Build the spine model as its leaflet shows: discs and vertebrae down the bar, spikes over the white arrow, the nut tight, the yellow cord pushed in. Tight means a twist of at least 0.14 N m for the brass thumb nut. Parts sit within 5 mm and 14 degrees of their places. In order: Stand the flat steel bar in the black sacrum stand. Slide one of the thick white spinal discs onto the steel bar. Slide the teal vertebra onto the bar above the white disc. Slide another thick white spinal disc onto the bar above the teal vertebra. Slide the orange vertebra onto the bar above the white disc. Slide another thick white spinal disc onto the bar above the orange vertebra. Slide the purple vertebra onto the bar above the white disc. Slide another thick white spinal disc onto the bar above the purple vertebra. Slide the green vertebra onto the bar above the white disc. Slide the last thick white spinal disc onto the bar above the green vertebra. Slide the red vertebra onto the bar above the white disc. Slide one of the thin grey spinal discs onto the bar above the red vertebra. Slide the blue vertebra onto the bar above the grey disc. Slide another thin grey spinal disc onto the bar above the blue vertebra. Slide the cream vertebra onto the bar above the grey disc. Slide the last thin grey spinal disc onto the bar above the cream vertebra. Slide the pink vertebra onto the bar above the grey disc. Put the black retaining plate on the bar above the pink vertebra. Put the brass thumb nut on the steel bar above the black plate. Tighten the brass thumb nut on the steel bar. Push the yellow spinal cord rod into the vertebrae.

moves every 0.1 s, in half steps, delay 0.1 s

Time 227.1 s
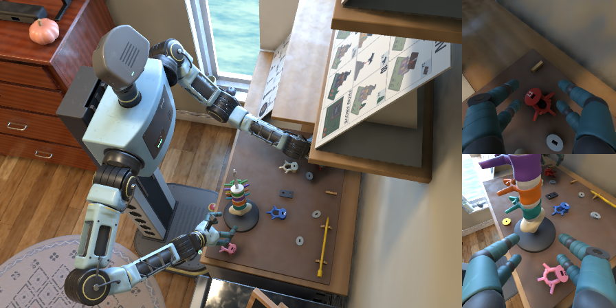C560 R465847378553564555572500430058t519463631i519537631m481537631r481463631e384768312 L559858451555577533550500414056t519536631i519464631m481464631r481536631e466809477

L498550501t500494499i500508499m500508499r500492499
L494534502t500501500i500498500m500498500r500502500
L490520503
L483510506500508500500i500496501m500496501r500504501
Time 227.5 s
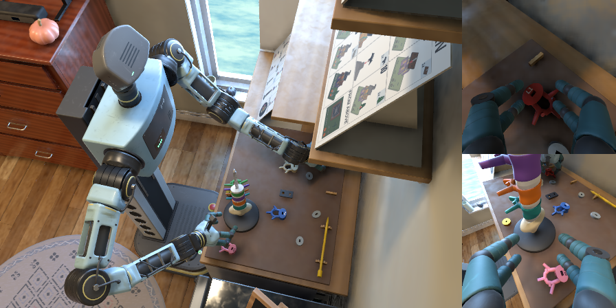C560 R465847378553564555572500430058t519463631i519537631m481537631r481463631e384768312 L559865451556576533550500414047t519532631i519469630m481468631r481532630e466809476

L479504507500518500500
L475500508500524500500m500499500
L474500511500526500500
L475500515500526500500e470526553
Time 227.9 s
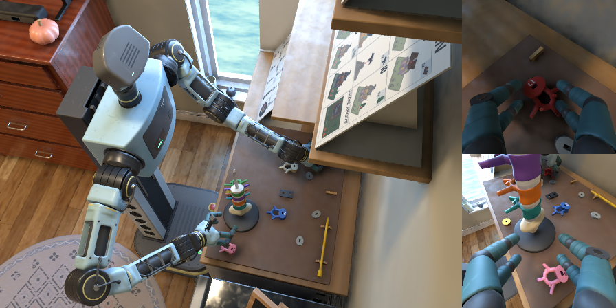C560 R465847378553564555572500430058t519463631i519537631m481537631r481463631e384768312 L555867452559577527541500409052t519534631i519466631m481465631r481535631e460814482

L476500519500528500500
L479500522500528500500
L482500525500528500500
L486500526500528500500
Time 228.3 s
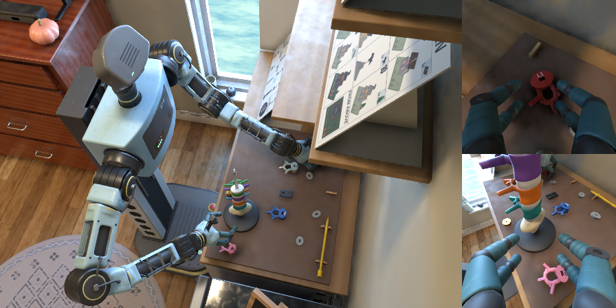C560 R465847378553564555572500430058t519463631i519537631m481537631r481463631e384768312 L552867455562577516525500403052t519534631i519466631m481466631r481535631e455818492

L489498528500528500500
L493498529500528500500
L496498526498526499500
L499500521498520499500
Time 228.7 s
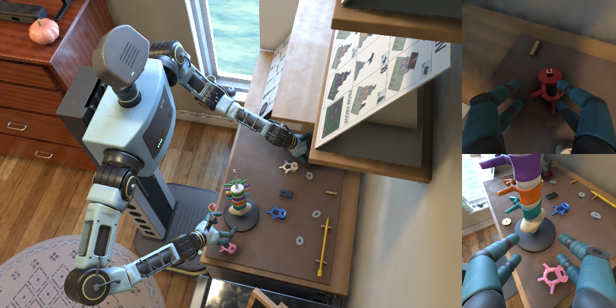C560 R465847378553564555572500430058t519463631i519537631m481537631r481463631e384768312 L550866459564576506508501400052t519534631i519466631m481466631r481535631e452819501

L498500517500512500500
L498498509
L499490502500502500500
L499468496
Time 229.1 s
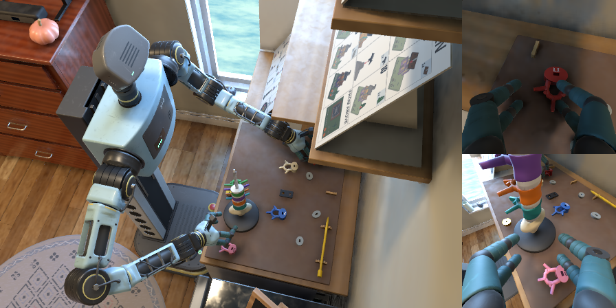C560 R465847378553564555572500430058t519463631i519537631m481537631r481463631e384768312 L550866461564576501501501400052t519534631i519466631m481466631r481535631e452819504

L506446490499500496500
L530442480499500482500e516494492
L554450469499500465500e521494478
L558464468500500461500e518496473
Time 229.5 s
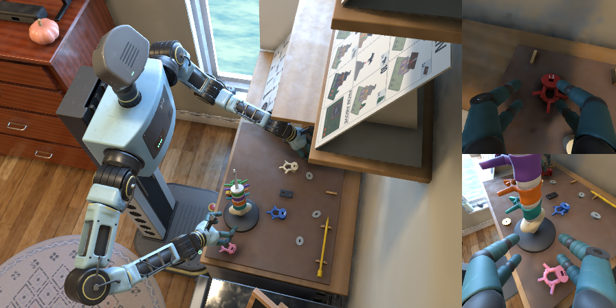C560 R465847378553564555572500430058t519463631i519537631m481537631r481463631e384768312 L553858459569572500500500400052t519534631i519466631m481466631r481535631e454818503

L547476473500500467500e514498474
L525488483
L511494493
hold
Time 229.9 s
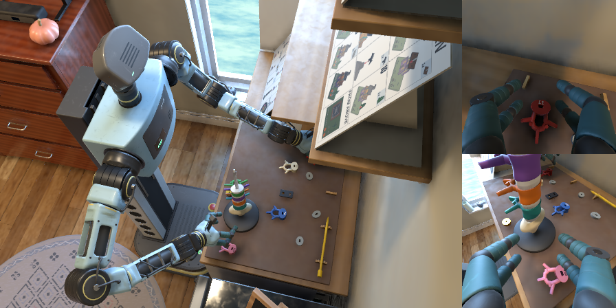C560 R465847378553564555572500430058t519463631i519537631m481537631r481463631e384768312 L561854454580559501501500400052t519534631i519466631m481466631r481535631e455817500

L499500502499500498500
hold
hold
L501514502500510500500
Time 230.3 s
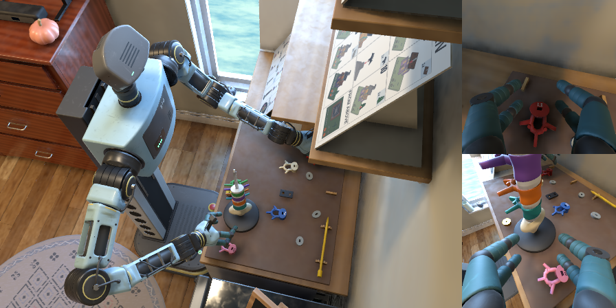C560 R465847378553564555572500430058t519463631i519537631m481537631r481463631e384768312 L561854454581559500501500400052t519534631i519466631m481466631r481535631e455818500

L501530502500520500500
L501544502500520500500
L501550502500514500500
L500544500500508500500
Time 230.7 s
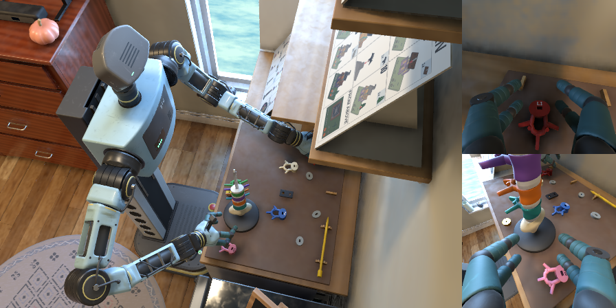C560 R465847378553564555572500430058t519463631i519537631m481537631r481463631e384768312 L562859454581559493491500400052t519534631i519466631m481466631r481535631e455817502

L498532501
L498516501
hold
hold
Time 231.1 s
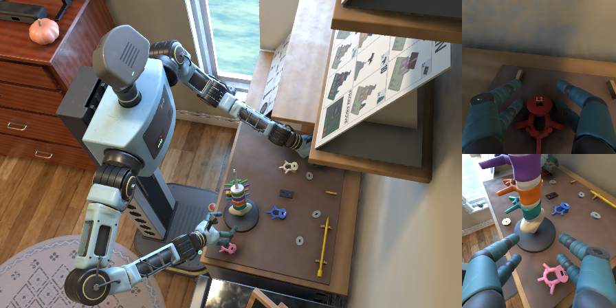C560 R465847378553564555572500430058t519463631i519537631m481537631r481463631e384768312 L562865454580559491489500401052t519534631i519466631m481466631r481535631e455817501

hold
Lt500488500i500512500m500512500r500488500
hold
Lt500499500i500503499m500502500r500498499
Lt500497499i500508498m500507498r500492498
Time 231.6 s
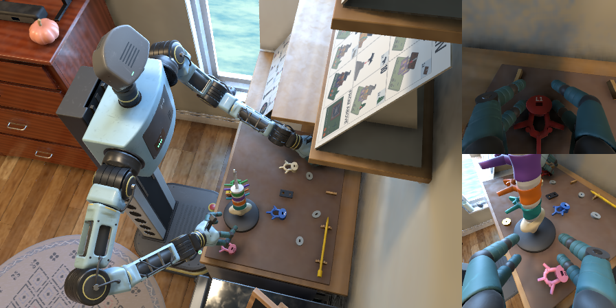C560 R465847378553564555572500430058t519463631i519537631m481537631r481463631e384768312 L562865454580559491489500401034t519525631i519475631m481473631r481528632e455817501

Lt500495499i500511497m500512497r500488497
Lt500490498i500513497m500515497r500485497
hold
Lt500497499m500513497r500487497
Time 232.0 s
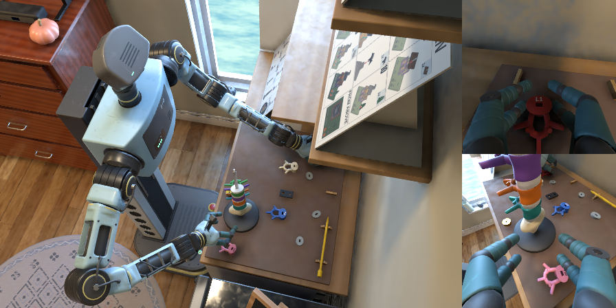C560 R465847378553564555572500430058t519463631i519537631m481537631r481463631e384768312 L562865454580559491489500401017t519519629i519485628m481474631r481526631e455817501

hold
Lt500505502i500492503m500504500r500495500
L498488501i500491503
L498466501t500504502m500505500r500494500
L491438498500502500500r500493499e504494524
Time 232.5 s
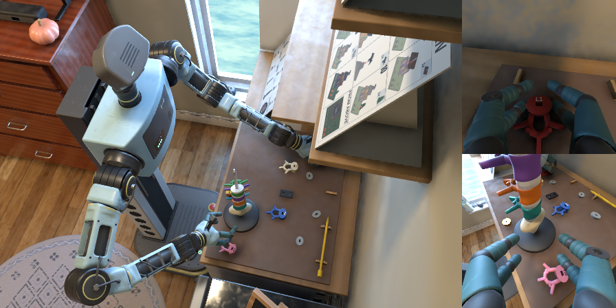C560 R465847378553564555572500430058t519463631i519537631m481537631r481463631e384768312 L562864454580559491489500401025t519522631i519480630m481473632r481527632e455817501

L480410489501506502500m500507499r500492499e504492532
L455408470502512506500m500508499r500491499e498494532
L424426447503520512500m500509498e490500525
L402446433504526515500m500510498r500490498e486502518
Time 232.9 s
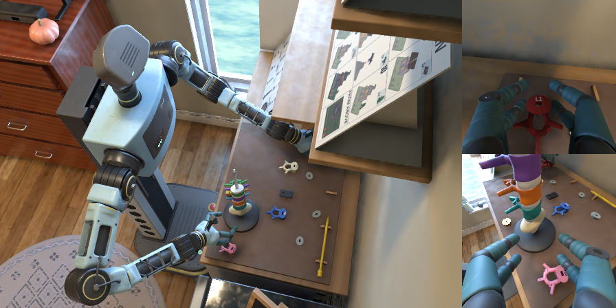C560 R465847378553564555572500430058t519463631i519537631m481537631r481463631e384768312 L557850450579561488484501401029t519523631i519478631m481473632r481526632e454817507

L390456425505530517500m500511498e486504510
L391454423505530517500r500489497e492504500
L393448421505532519500m500512497e501502489
L401436422505532517500m500513497r500488497e512500482
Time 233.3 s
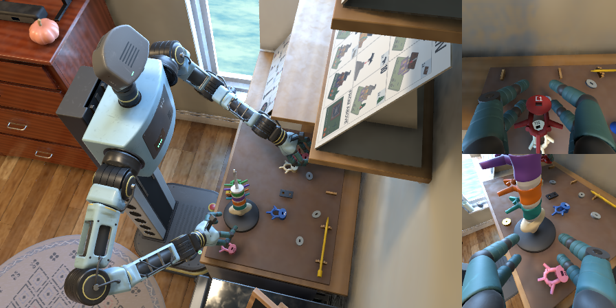C560 R465847378553564555572500430058t519463631i519537631m481537631r481463631e384768312 L538841437569569477468501405029t519523631i519478631m481474632r481526632e452817508

L408424423503536512500r500488496e517496479
L417412427500538506500m500514496r500487496e523494477
L426402428498540501500m500515496r500486496e530490472
L433394433498540499500r500486496e538486465
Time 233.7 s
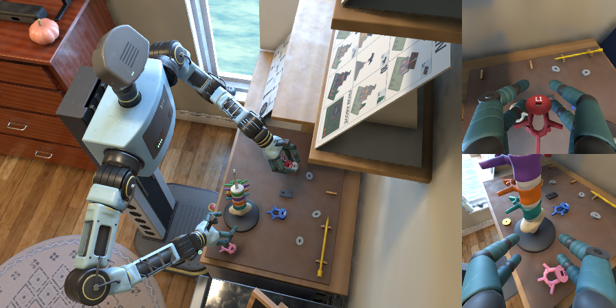C560 R465847378553564555572500430058t519463631i519537631m481537631r481463631e384768312 L522828423559573465448500415029t519523631i519478631m481474632r481526632e456817504

L438388438498540499500m500516496e543482460
L436384446496542499500m500516495r500485495e547478457
L433382456495542497500m500517495r500484495e545476457
L425382466493544496500e539476461
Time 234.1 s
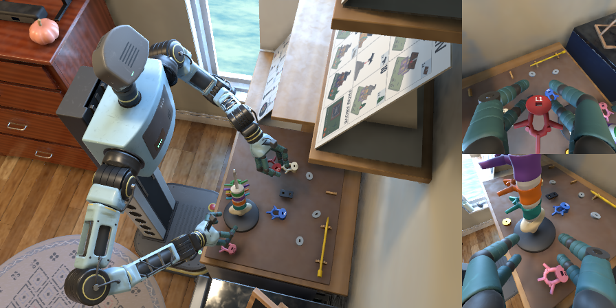C560 R465847378553564555572500430058t519463631i519537631m481537631r481463631e384768312 L510808412549572450429500430029t519523631i519478631m481474632r481526632e464813497

L419384476490546494500m500518494r500483495e532476465
L412388486488548495500e527478470
L408392495486548495500m500519494r500482494
L405398502486548493500m500519494r500481494
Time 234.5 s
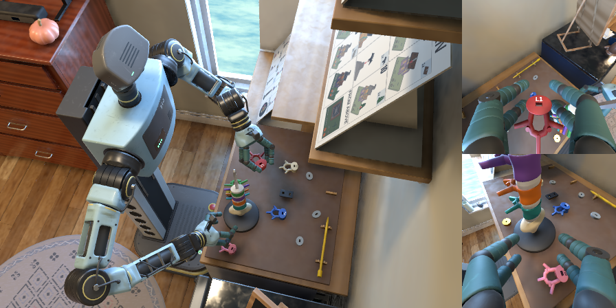C560 R465847378553564555572500430058t519463631i519537631m481537631r481463631e384768312 L496788407536567435412500452029t519523631i519478631m481475632r481526632e469809491

L409404507486544493500m500520494e539466492
L420420510486538495500m500520493r500480494e548456510
L438440510491530498500m500521493r500479493e543458516
L459462509494520500500e524474506
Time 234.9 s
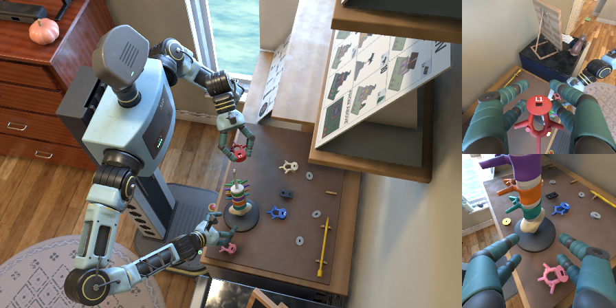C560 R465847378553564555572500430058t519463631i519537631m481537631r481463631e384768312 L480772408520560423403501475029t519523631i519477631m481475632r481526632e476803491

Lm500522493r500478493
L490492503
Lm500522492r500477492
Lm500523492
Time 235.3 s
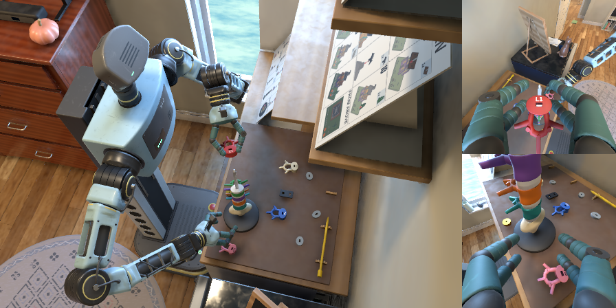C560 R465847378553564555572500430058t519463631i519537631m481537631r481463631e384768312 L476769408515559421402500481029t519523631i519477631m481475632r481526632e477801491

Lr500476492
L501500496m500524492r500475492
L502500483m500524491r500475491
L505502466m500525491r500474491
L507504449
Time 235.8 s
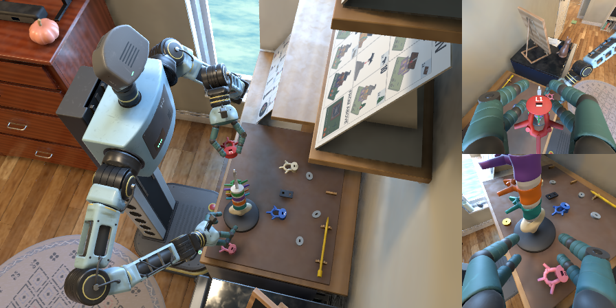C560 R465847378553564555572500430058t519463631i519537631m481537631r481463631e384768312 L477769406515559420402500481029t519523631i519477631m481475631r481526632e477801489

L509508446m500526491r500473491
L507506455r500473490
L503502472m500526490r500472490
L501500489m500527490
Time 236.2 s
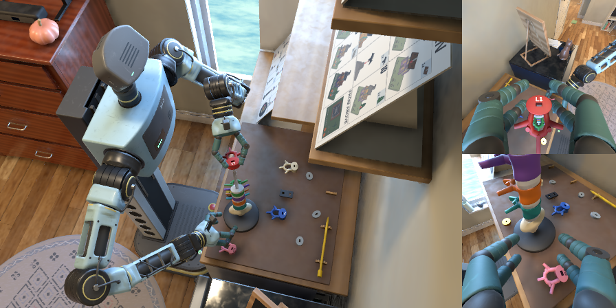C560 R465847378553564555572500430058t519463631i519537631m481537631r481463631e384768312 L479770397515559421402500481029t519523631i519477631m481475632r481526632e478800485

Lr500471489
Lm500528489
hold
Lm500529489r500470488
hold
L498500501r500469488
L498502501m500530488
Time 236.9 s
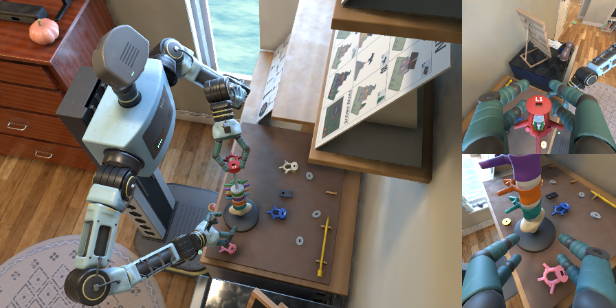C560 R465847378553564555572500430058t519463631i519537631m481537631r481463631e384768312 L479770396515559420402500481029t519523631i519477631m481475631r481525632e478800484

L498504501r500468487
L499506502m500531488
L499508502m500531487
L499510502m500532487r500467486
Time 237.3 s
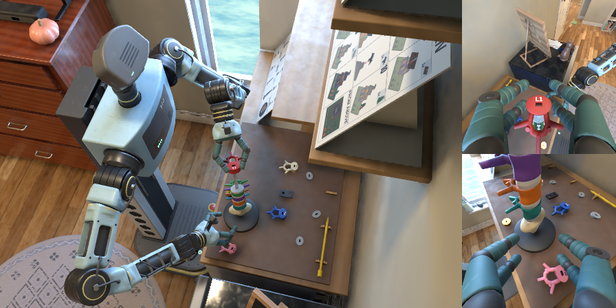C560 R465847378553564555572500430058t519463631i519537631m481537631r481463631e384768312 L479771395515559420402500481029t519523631i519477631m481475632r481525632e477800485

L499512502
L499498502r500466486
Lm500533486
Lr500466485
